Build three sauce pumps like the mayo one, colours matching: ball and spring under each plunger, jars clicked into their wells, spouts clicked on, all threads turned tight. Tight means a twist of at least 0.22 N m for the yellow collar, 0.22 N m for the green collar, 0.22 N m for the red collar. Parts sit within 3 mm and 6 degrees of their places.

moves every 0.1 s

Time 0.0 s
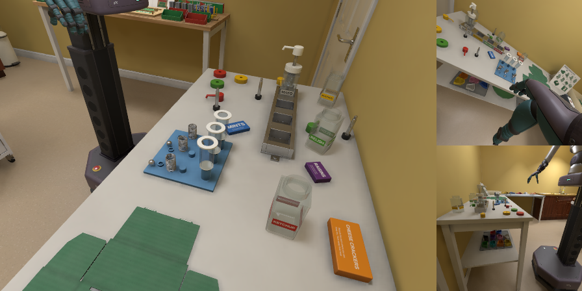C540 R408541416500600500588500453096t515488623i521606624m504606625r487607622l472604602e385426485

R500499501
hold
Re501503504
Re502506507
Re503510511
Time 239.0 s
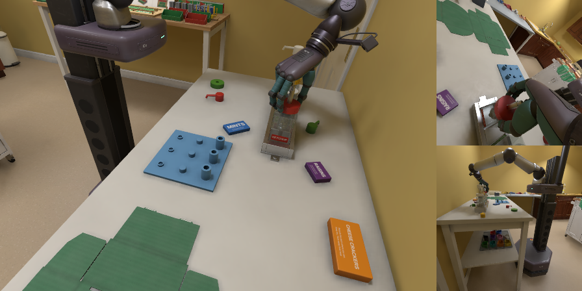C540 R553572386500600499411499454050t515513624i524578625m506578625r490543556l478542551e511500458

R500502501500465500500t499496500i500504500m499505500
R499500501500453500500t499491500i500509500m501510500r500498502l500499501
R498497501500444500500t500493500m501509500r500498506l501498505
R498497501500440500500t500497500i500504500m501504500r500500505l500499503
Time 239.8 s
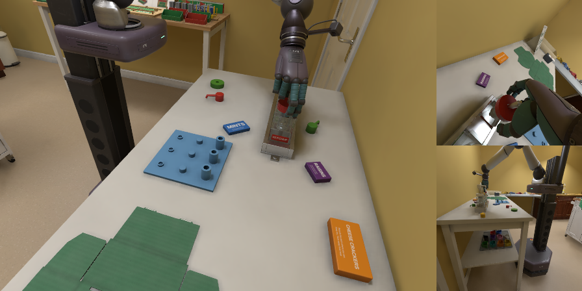C540 R554572386499600500505500400067t515506624i524588625m506588625r490541562l478539558e499477472

R498499500500441499500r500500502
R499498501500443499500r500500502l501500501
R500496501500448498500r500500502e452459414
R500494500500453498500e450471412
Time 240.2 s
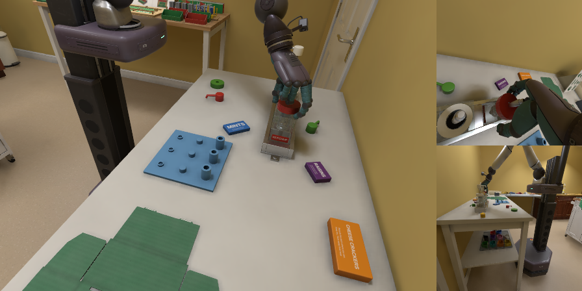C540 R553573387498600501563502423067t515506624i524588625m506588625r490541565l479539559e488460450

R500494499499457498500r500499501e449483412
R500494499499459498500e447494411
R500495499500459498500e446505412
R501495499501458498500e447515417
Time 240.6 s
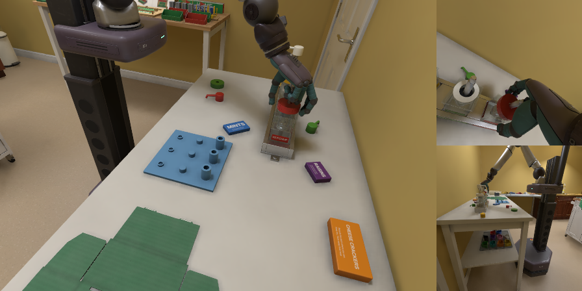C540 R553573387498600500592501460067t515506624i524588625m506588625r490540566l479539560e473456422

R501495498501454498500
R501495498501448498500
R500495498501443498500
R499495497501440498500
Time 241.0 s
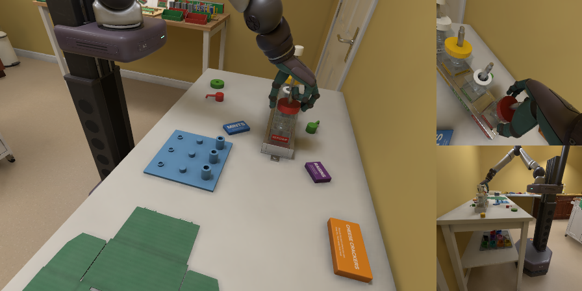C540 R554572387499600499599501514067t515506624i524588625m506588625r490540566l479539560e460466397

R498496497501439499500e493554455
R498497498501439499500e510553468
R498498499501439500500
R498499499501439500500
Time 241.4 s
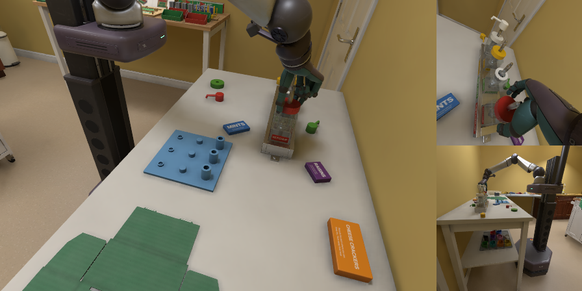C540 R554571387500600499568501573067t515506624i524588625m506588625r490540566l479539560e460483385

R498500500501439500500
R498500500501440500500
R498500501501446501500
R498499501501456501500
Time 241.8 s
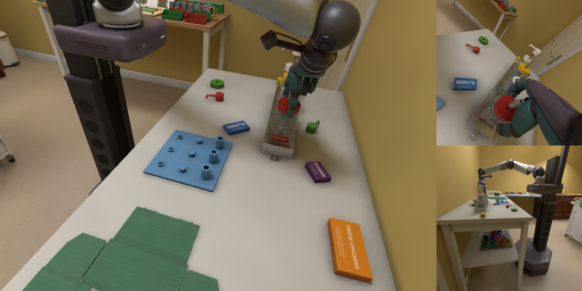C540 R554572386501600500508500600067t515506624i524588625m506588625r490540566l479539560e475497387

R498499502500470501500
hold
hold
hold
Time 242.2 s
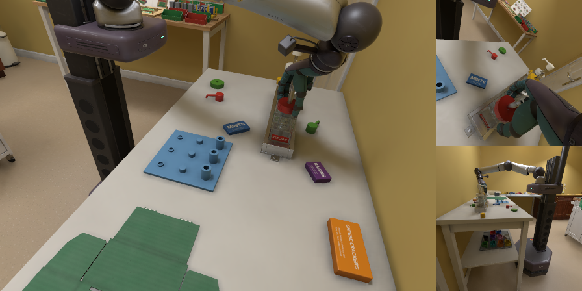C540 R554572386500600500483500598067t515506624i524588625m506588625r490540566l479539560e482502391

hold
Rt500503500i500498500m500498500
Rt500506500i500495500m500495500
hold
Rt500505500i500495500m500495500
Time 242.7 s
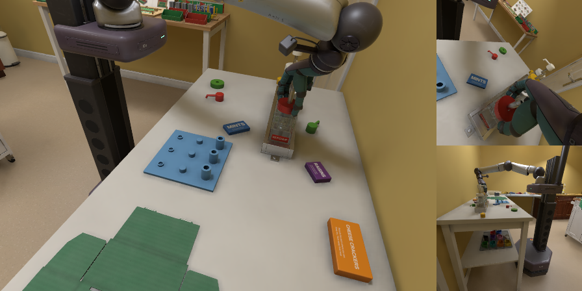C540 R554572387500600500482500598058t515510624i524584625m506584625r490540566l479539560e482502391

Rt500504500i500495500m500495500
Rt500499500i500495500m500495500
Rt500499500i500495500m500495500
Rt500503500i500499500m500499500
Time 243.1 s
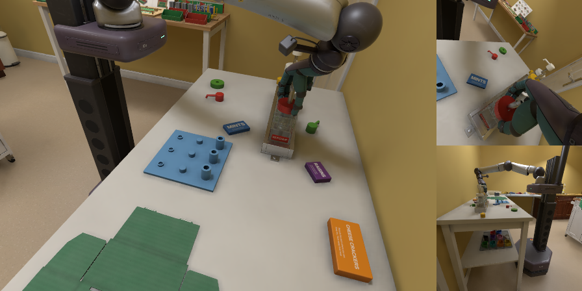C540 R554572387500600500482500598053t515511624i524579626m506580625r490540566l479539560e482502391

R499499500t501516499i499495500m500495499r500500498l500500498
Rt502527495i499490498m500490497r500500497
Rt502530494i498486498m500487496l501500497
R499501501500506500500r500500497
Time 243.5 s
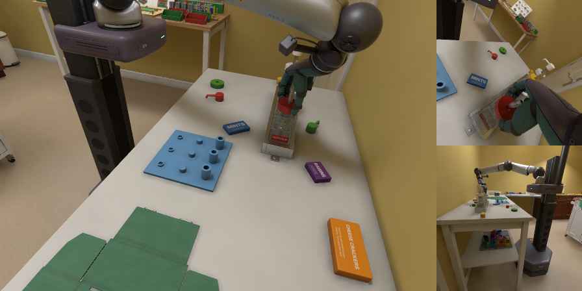C540 R554572386500600500482500598049t515514624i524579625m506579625r490540563l479539557e482502391

R498503501500516500500t502529493i498484497m500484496r500500497l501501497
R498503500500531500500m500485496
R498503500500544500500r500500497l500500498
R498503500500554500500t503530493l500500498
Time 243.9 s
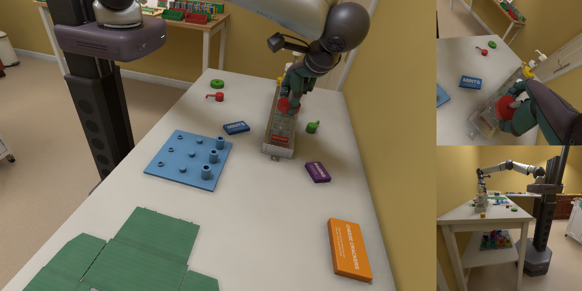C540 R554572386500600500509500600049t514514624i524578625m506578625r490540560l479540554e475497387

R498503500500559500500r500501497l500500498
R498503500500561500500
R498503500500562499500t504530493l500501498
R497503500500562499500
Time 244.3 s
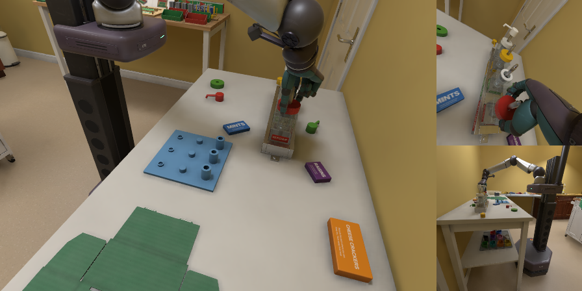C540 R554572386499600500568500574049t514514624i524578625m506578625r490541557l479540552e461483385

R497503500500562499500r499501499
R497504501500562500500
R497504501500562500500
R496504501500558500500r500502499l500501500
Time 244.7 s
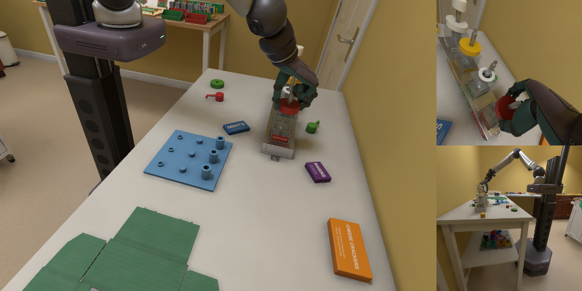C540 R554572387499600500599500514049t514514624i524578625m506578625r490541557l478541551e459467396

R496504501500552500500
R496504501499547500500
R496504501499544500500e552484583
R497504501499542500500e553495587
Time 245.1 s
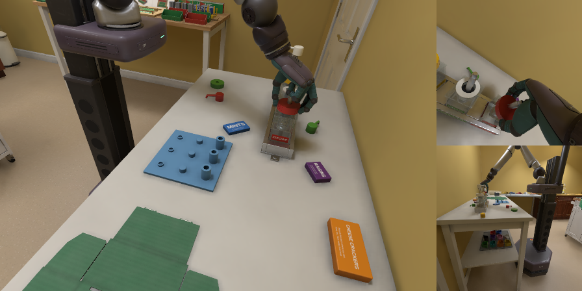C540 R554572387500600500592500460049t514515624i524579625m506579625r490543556l478542551e472457421

R497504501500541500500e552506589
R497504501500543501500e552518593
R497504501500546501500e551531594
R497503501499550501500e549543593
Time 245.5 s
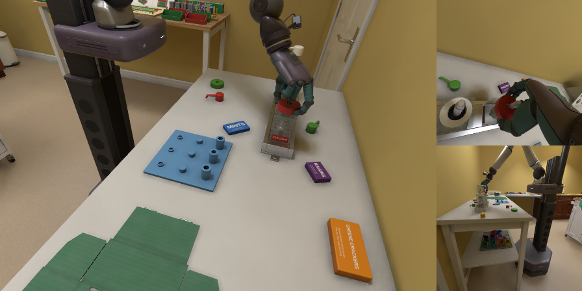C540 R554572386500600501569501427049t515515624i524579625m506579625r490543556l478542551e487460449

R498503501499555501500
R498503502499558501500
R499503502499561501500
R499503502499561501500
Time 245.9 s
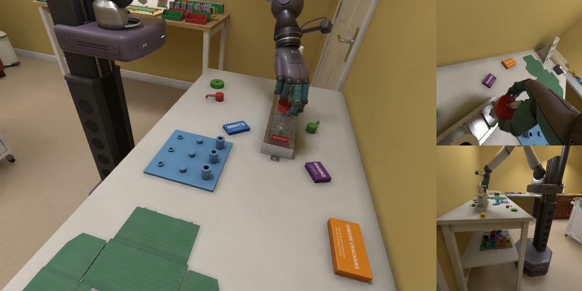C540 R554572386501600501507501400049t516515624i524579625m506579625r490543556l478542551e499477472

R499503502499562501500
R499503501499562501500
R499503501500562501500
R498503501500558501500
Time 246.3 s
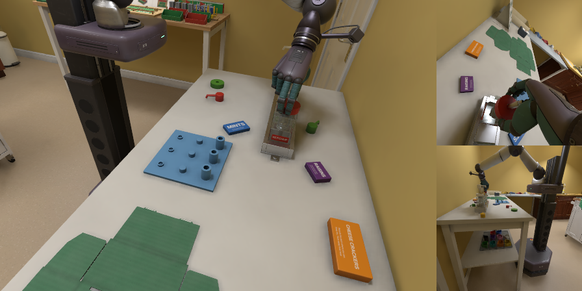C540 R554572386501600499443500418049t515515624i524579625m506579625r490543556l478542551e508494471

R498503501501549501500
R498503501501537501500
R497503501501522500500
hold
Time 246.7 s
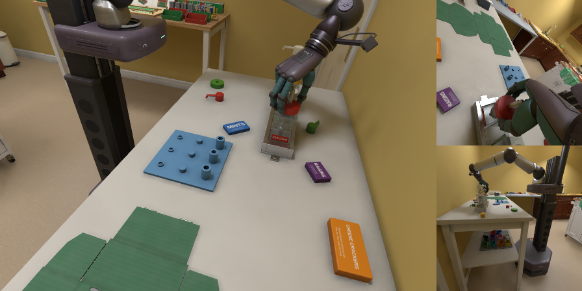C540 R554572386500600499412500452049t516515624i524579625m506579625r490543556l478542551e512501459

hold
R498503501t501529494
hold
Rt500525495i499487498m500488497
Rt500511499i499495500m500495500
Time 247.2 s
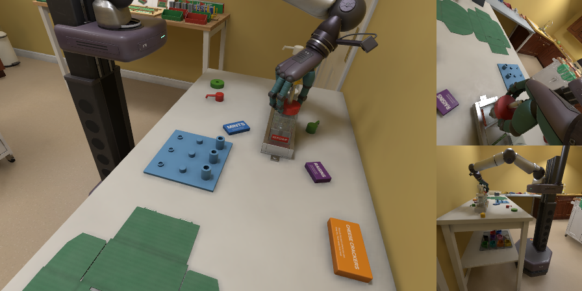C540 R554572386500600500411500455049t516514624i524578625m506578625r490543556l478542551e512501458

R499503501500499500500t500499500i500501500m500501500
R499503501500492501500t500498500i500503500m500503500
R499502501500483500500t500496500i500505500m500505500
R499500500500468500500t499491500i499509500m500510500r500498503l501498502
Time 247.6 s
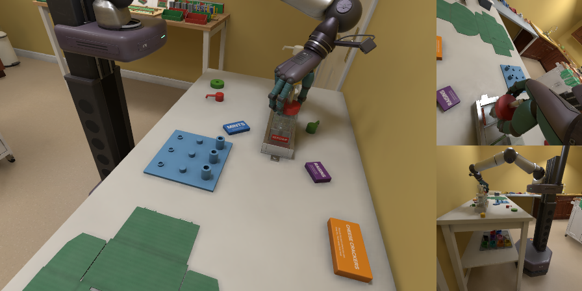C540 R554573387500600500416500446057t516511624i524583625m506582625r490543556l478542551e511501461

R499498500500455500500t499493500m500508500r500497504l500499503
R498498500500446500500t499497500i500503500m500503500r500498507l501498506
R498498500500441500500
R498498500499439500500i500499500r500500504l500500502
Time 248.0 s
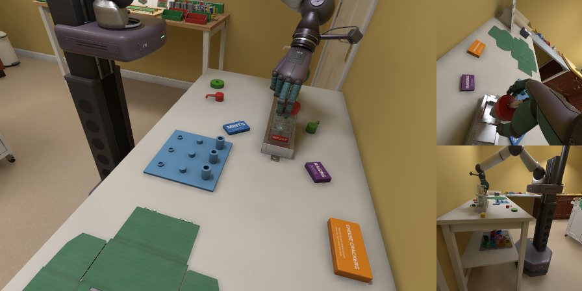C540 R554573387500600501460501408067t515506624i524588625m506587625r490541563l479539557e507491472

R498498500499438500500r500500502l500500502
R499498500499438500500r500500502
R498499500499439500500r500500502
R498499500499441499500l501500501
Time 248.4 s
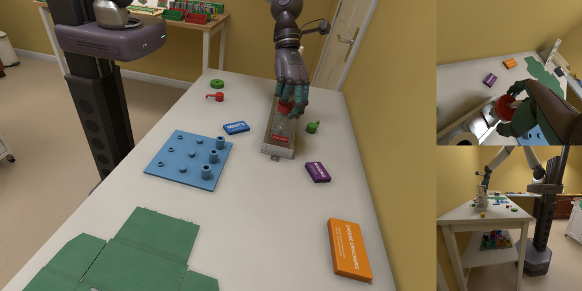C540 R553573386499600501527501404067t515506624i524588625m506587625r490540565l478539559e498474470

R499498501500444499500
R500497501500448499500e454456415
R501495500500453498500l500500501
R500495499499457498500
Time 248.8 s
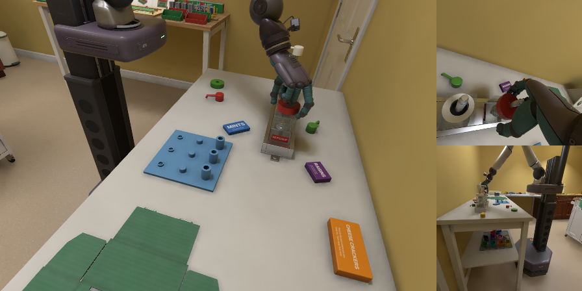C540 R553574387498600501571502429067t515506624i524588625m506587625r490540566l479539559e486459445

R500494499500459498500e447491412
R500495499500459498500
R501495499500459498500
R501496499501456498500e450523420
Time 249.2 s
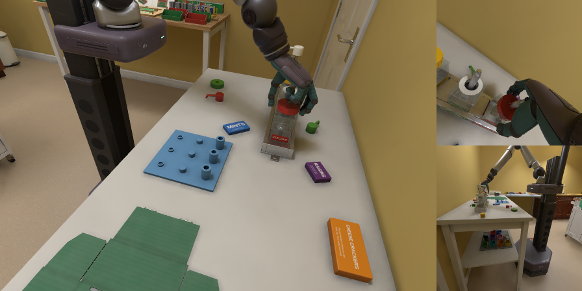C540 R553573387499600500596501473067t515506624i524588625m506587625r490540566l479539560e471457417

R500495498501450499500e455533425
R500496498501444499500e462543431
R499496498501441498500e473549440
R499497497502439498500
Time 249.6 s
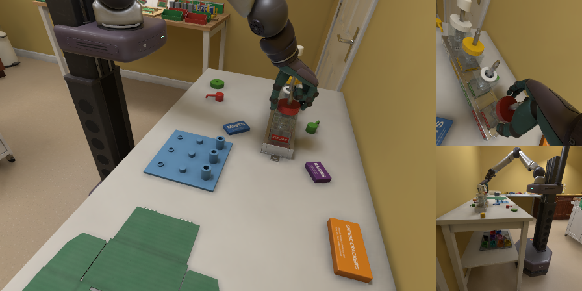C540 R554573387499600499594501534067t515506624i524588625m506587625r490540566l479539560e459469395

R498497498502439499500
R498498498502439499500
R498499499501439500500
R498500500501439500500
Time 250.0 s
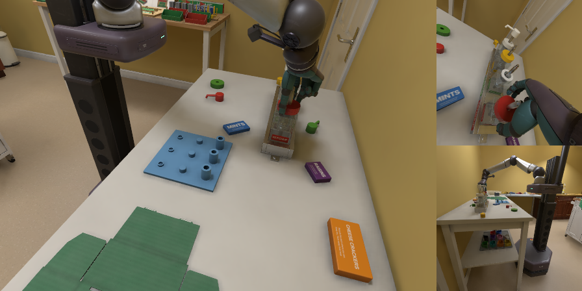C540 R554572386500600500552500586067t515506624i524588625m506587625r490540566l479539560e463485385

R498500500500439500500
R498500501500444501500
R498499501500453501500
R498499501501465501500
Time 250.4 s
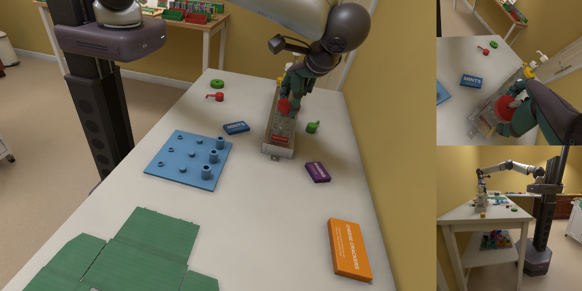C540 R554572386501600500494500600066t515506624i524588625m506587625r490540566l479539560e477498388

R498499501
hold
R498499501500497501500
hold
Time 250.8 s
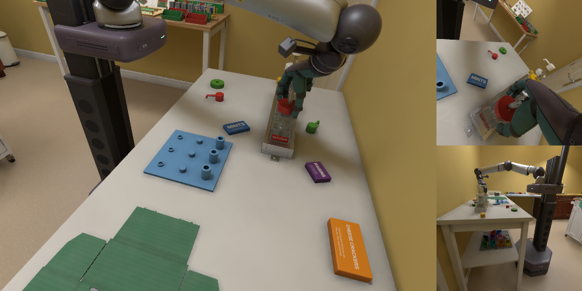C540 R554572386500600501482499598066t515506624i524588625m506587625r490540566l479539560e482502391

hold
Rt500505500i500495500m500495500
hold
Rt500505500i500495500m500495500
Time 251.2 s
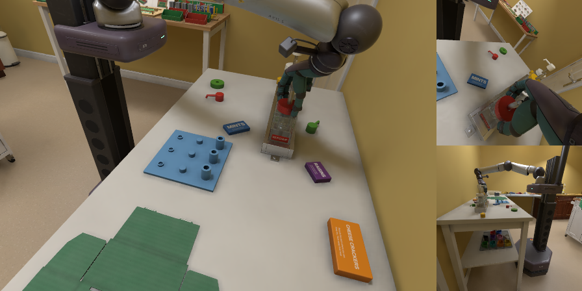C540 R554572386500600501482499598058t515510624i524583625m506583625r490540566l479539560e483502391

Rt500505500i500495500m500495500
Ri500495500m500495500
Rt500504500i500495500m500495500
Rt500499500i500495500m500501500
Rt500509499m500496499r500500499l500500499
Rt501521497i499492499m500491498r500500497l500500497
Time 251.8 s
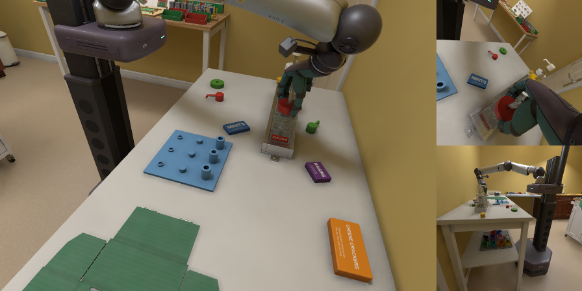C540 R554572387499600501482499598052t516512624i524578625m506580625r490540566l479539560e483502391

Rt502531494i499487498m500486497l501500497
R499500501500501500500t502529494r500500497
R499501501499508500500t502530493i498484497m500484496r500500497l501501498
R499503501499519500500l501500498
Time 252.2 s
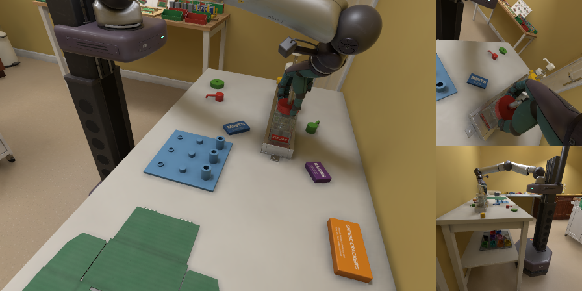C540 R554572386499600501484499599049t516514624i524578625m506579625r490540562l479540556e482502391

R499504500499534500500r500500497l500500498
R499504500500547499500r500500497l500500498
R498503500500555499500
R498503500500560500500r500501497l500501498
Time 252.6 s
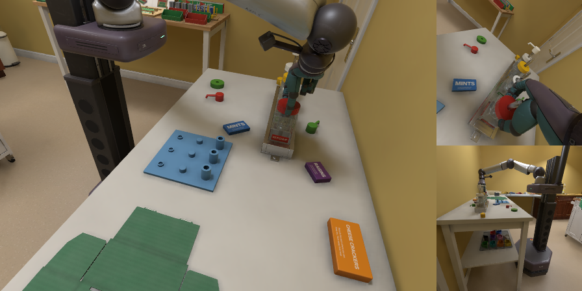C540 R554572386500600500527500596049t516514624i524578625m506579625r490540559l479540554e471493386

R498503500500561500500
R498503500500562500500
R497503500500562500500r500501499l500501498
R497504500500562500500
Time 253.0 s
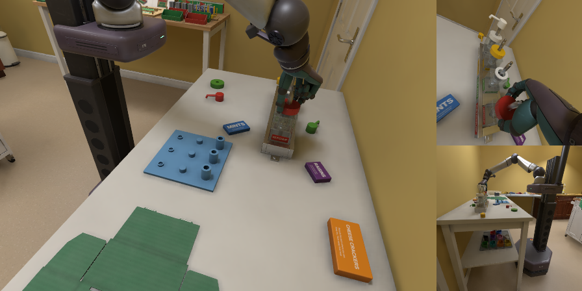C540 R554573387500600500581500558049t516514624i524577625m506578625r490541557l478541552e459478387

R497504501499562500500
R497504501499561500500r499501499
R496504501499557500500
R496504500500551500500
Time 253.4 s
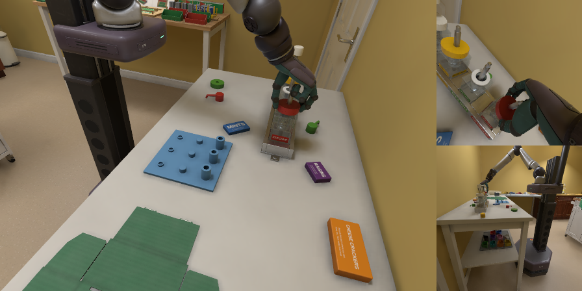C540 R554573387500600500600500503049t515514624i524577625m506579625r490542556l478542551e463463403

R496504500500546500500
R496504500500543501500e552487583
R496504501499542501500e554498588
R496504501499541501500e553509591
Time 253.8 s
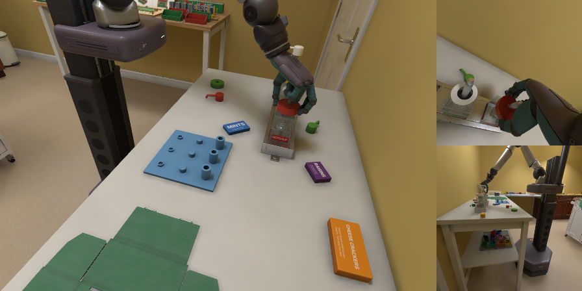C540 R554573387500600501586500448049t515515624i524578625m506579625r490542556l478542551e477456429

R496504501500543501500e553521595
R496504501500547501500e551534596
R497504501500551501500e549548593
R497504501499556501500e545560584
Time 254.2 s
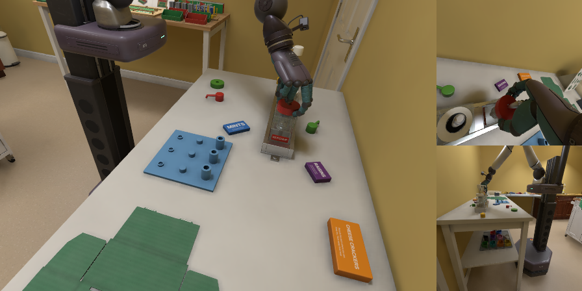C540 R554573386501600502556501417049t516515624i524578625m507579625r490542556l478542551e491464458

R498503502499559501500
R498503502499561502500
R498503502500562501500
R498503502500562501500
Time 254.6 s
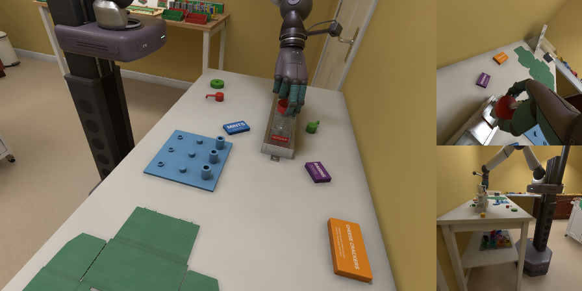C540 R554573386501600500487500401049t517515624i524578625m507579625r490542556l478542551e502484476

R498503502500562501500
R498503502500562501500
R498503502501556501500
R498503502501547501500
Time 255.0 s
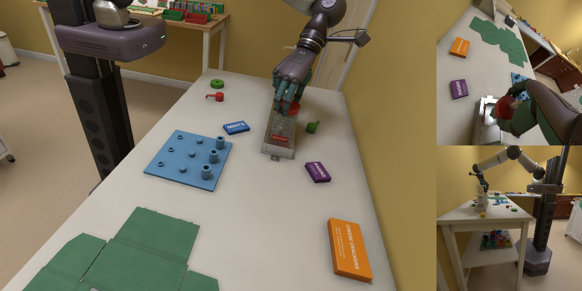C540 R554573386501600499428500431049t516515624i524578625m507579625r490542556l478542551e510498468

R497503502501534501500
hold
R497503503t507529494i498486498r500501500
hold
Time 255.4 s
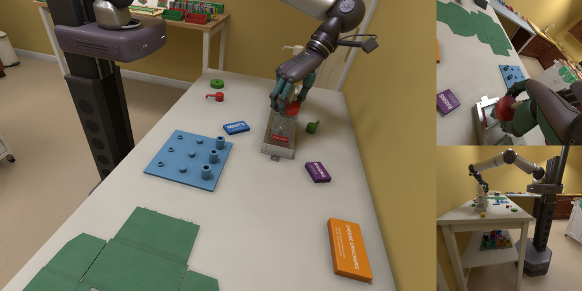C540 R554573386500600499412499453048t510514624i525577625m508579625r490543556l478542551e512502459

Rt510530494
R498503503501502500500
Rt511530493m498484496
hold
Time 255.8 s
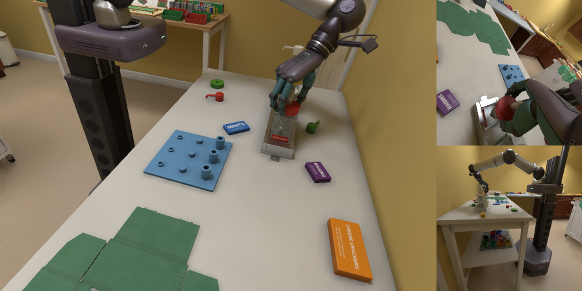C540 R554573386500600499411500454048t511514624i526577625m507579625r490543556l478542551e512502459

Rt509523496i497489498m499488497
R498502503t503508500i499496500m500496500
R498500503501502500500t499499500i500501500m501501500
R498493503t499497500i500503500m501503500
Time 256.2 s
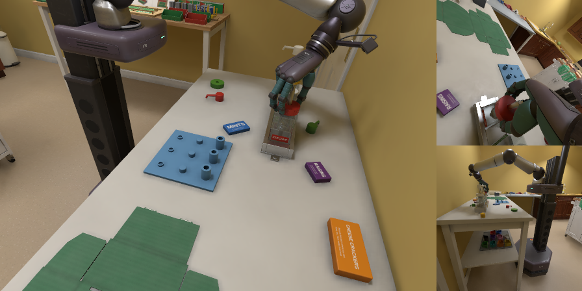C540 R554573386500600499411500454051t511513624i527578626m507580625r490543556l478542551e512502459

R498482503501500500500t500495500i500505500m500505500
R496466508500495500500t502488500i498512500m500512500r500498503l500499504
R492453515500489500500t503491500i498512499m499508500r500497504l500499503
R486447528500480500500t503496500i497507500m499504500r500498507l501498506e481458550
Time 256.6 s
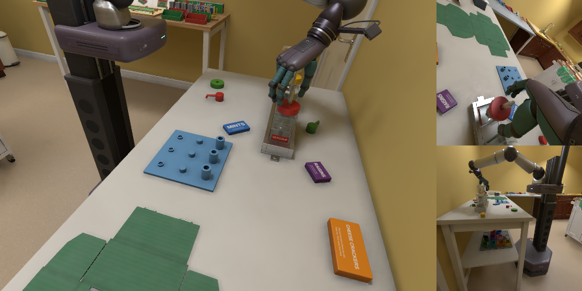C540 R553567388500600500412500452067t512505624i526587626m507588625r490542558l478541552e510497462

R481450539500472500500i498500500r500500504l500500503
R476470552500463500500r500500503l500500503
R472492559500457500500t501501500r500500502l500500502
R470512563500454501500r500500502
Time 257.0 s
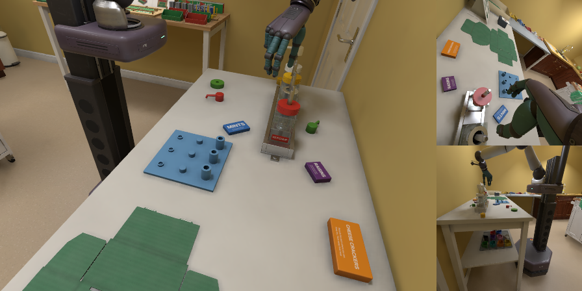C540 R546553403501600500437501423071t514504624i524590625m506590625r490541563l478540557e498481485

R469522564500453501500r500500502
R469528563500453501500r500500502l501500501
R469529563500453500500
R469529563500454500500
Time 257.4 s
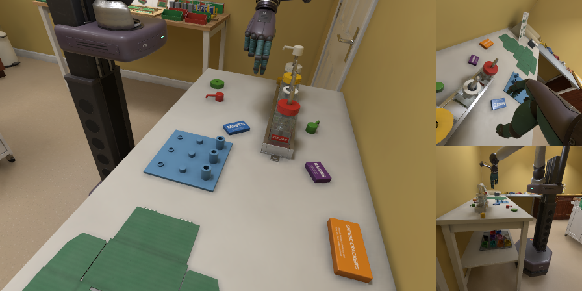C540 R536561423500600500484500401070t515504624i524589625m506590625r490541566l479540559e477469502

R469529563500454500500l500499501
R470529564500454500500
R470529563500453500500
R470528563500453500500
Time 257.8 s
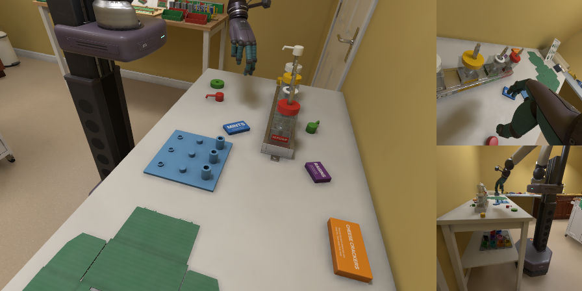C540 R526570444500600500536500407070t515504624i524589625m506590625r490540566l478539560e459461509

R470528563500453499500
R470528564501453499500
R471528564501453500500
R472527562501455500500
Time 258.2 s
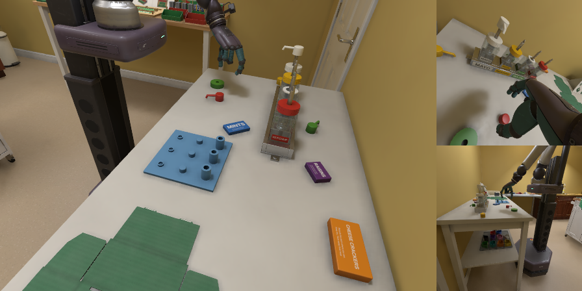C540 R516580464500600499578500437070t515504624i524589625m506590625r490540566l478539560e449459511

R473527558501458500500
R479528545501467500500
R485528530501477500500
R492525516
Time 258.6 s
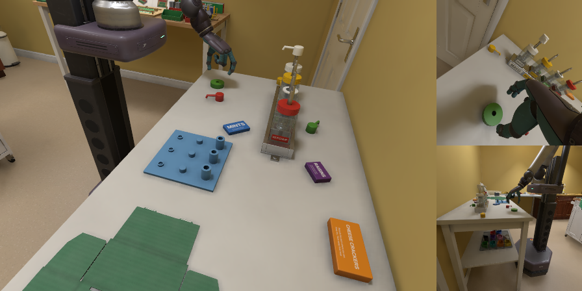C540 R508589480500600500596500473070t515504624i524589625m506590625r490540566l478539560e446463516

R496519506501494500500
R498511501
hold
hold
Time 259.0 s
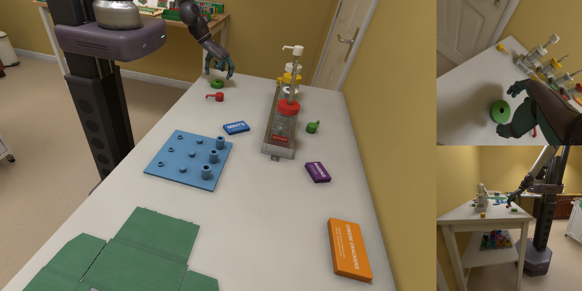C540 R507594482500600500598500479070t515504624i524589625m506590625r490540566l478539560e449467519

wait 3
R500500499
R501500498
hold
hold
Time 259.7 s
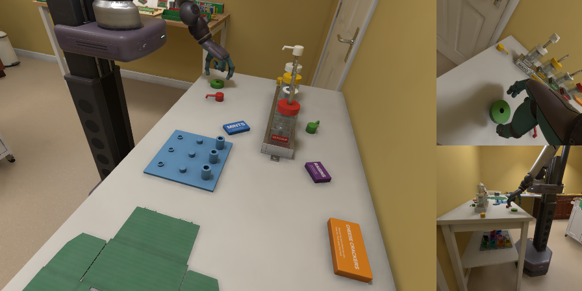C540 R507594481500600500598500478070t515504624i524589625m506590625r490540566l478539560e450468519

hold
hold
R499506498
R499512497
R499520497e510526517
